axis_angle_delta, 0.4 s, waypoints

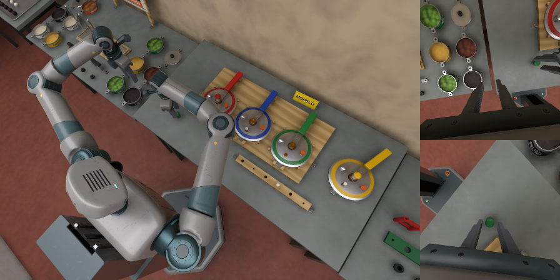R 491 266 900, 0 0 -100, 83 56 0, 44. L 474 502 1030, 1 -1 -100, -1 -100 1, 38. Base. Camera 216 -345 1961, 22 32 -92, 61 -78 -12

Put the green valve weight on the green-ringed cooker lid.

right position: -0.1 -0.1 -2.9; rotation: -0.01 -0.01 1.00 3.0
left position: 0.0 0.0 0.0
base: 0.0 0.0 0.0
